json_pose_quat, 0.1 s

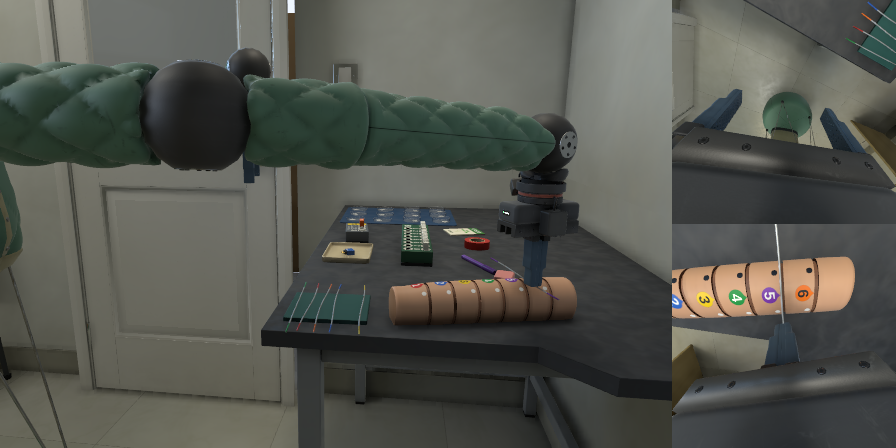R 1082 -153 862, 0 0 -100, 98 21 0, 0. L 616 180 989, 0 0 -100, 0 -100 0, 110. Camera 728 -882 1112, 6 98 -21, 100 -6 0
{"right": {"position": [1.082, -0.153, 0.862], "rotation": [0.001, 0.630, 0.777, 0.000], "gripper": 0.000}, "left": {"position": [0.616, 0.180, 0.989], "rotation": [0.000, -1.000, 0.000, 0.001], "gripper": 0.110}}

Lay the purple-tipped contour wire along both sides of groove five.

{"right": {"position": [1.083, -0.149, 0.854]}, "left": {"position": [0.616, 0.179, 0.989], "rotation": [0.001, -1.000, 0.000, 0.001]}}
